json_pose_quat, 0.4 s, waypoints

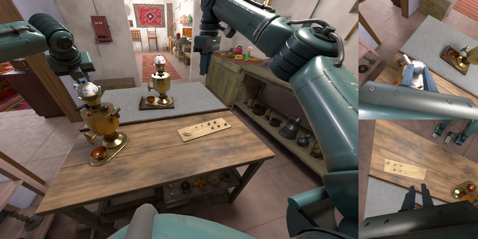R 582 -241 405, -1 0 -100, -57 82 1, 17. L 673 243 380, 63 22 -75, 33 -94 0, 23. Base. Head -14 38. Camera 113 -21 551, 76 -19 -62, -24 -97 0
{"right": {"position": [0.582, -0.241, 0.405], "rotation": [0.004, 0.301, -0.954, -0.003], "gripper": 0.017}, "left": {"position": [0.673, 0.243, 0.380], "rotation": [0.059, -0.921, -0.159, -0.351], "gripper": 0.023}, "base": [0.000, 0.000, 0.000], "head": [-0.240, 0.664]}

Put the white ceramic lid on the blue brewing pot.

{"left": {"position": [0.667, 0.245, 0.405], "rotation": [0.060, -0.921, -0.159, -0.350]}}
